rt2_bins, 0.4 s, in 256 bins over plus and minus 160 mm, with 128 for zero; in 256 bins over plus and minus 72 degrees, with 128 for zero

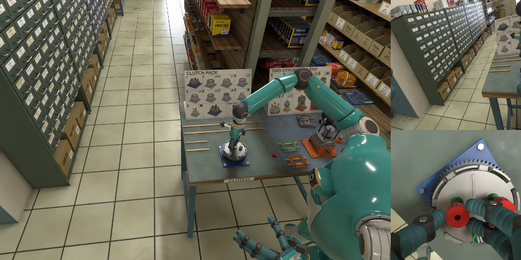R 529 -165 109, 1 -2 -100, -8 -100 2, 20, tips 0 -19 146, 12 18 146, -12 18 146. L 361 335 337, 81 -58 -7, -56 -75 -35, 126, tips 0 75 145, 12 -74 147, -12 -74 147. Base. Camera 445 679 1011, 23 -68 -70, -93 -36 4

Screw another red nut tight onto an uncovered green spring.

0 126 127 128 128 130 211 205 128 127 127 128 129 128 128 129 128 128 128 128 128 128 128 0 128 128 128 128 128 128 128 128 128 128 128 128
